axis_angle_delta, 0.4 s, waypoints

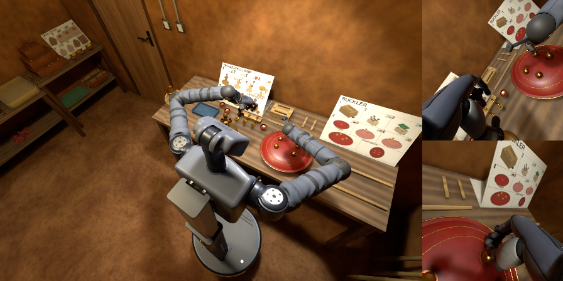R 610 -171 106, 5 0 -100, 74 -67 4, 0, tips 17 44 118, 23 56 126, 6 53 123, -10 42 58, -22 41 52. L 490 130 312, 0 0 -100, -89 45 0, 29, tips 16 -17 107, 17 -77 108, 6 -44 74, -10 -40 66, -21 -39 60. Base. Camera -213 -275 1165, 41 44 -80, 60 -79 -12

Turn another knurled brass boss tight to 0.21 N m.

right position: -0.1 0.1 -0.1; rotation: 0.13 0.99 0.11 0.4; gripper: 4.8; thumb: -0.3 -3.4 0.5; index: 0.1 2.0 0.1; middle: 0.0 2.1 0.3; ring: 0.0 -0.2 0.8; little: 0.1 -0.2 0.5
left position: 0.0 0.0 0.0; thumb: 0.0 0.1 0.0; index: 0.0 0.0 0.0; middle: 0.0 0.0 0.0; ring: 0.0 0.0 0.0; little: 0.0 0.0 0.0
base: 0.0 0.0 0.0
